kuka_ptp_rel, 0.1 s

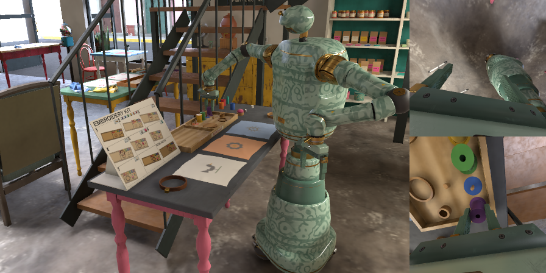R joints 56 96 -82 95 110 -68 -24, 297 -591 895, 0 -1 -100, 67 -74 0, 31. L joints -42 76 20 132 89 -90 64, 259 402 891, 0 0 -100, 0 -100 0, 110. Torso joints 370. Base. Camera 1123 1454 1520, -34 -88 -35, -93 37 -2

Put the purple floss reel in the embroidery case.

R: PTP_REL {A1 -0.13, A2 -0.24, A3 -0.11, A4 -0.22, A5 -0.14, A6 0.29, A7 -0.08}
R: GRIP(28.0)
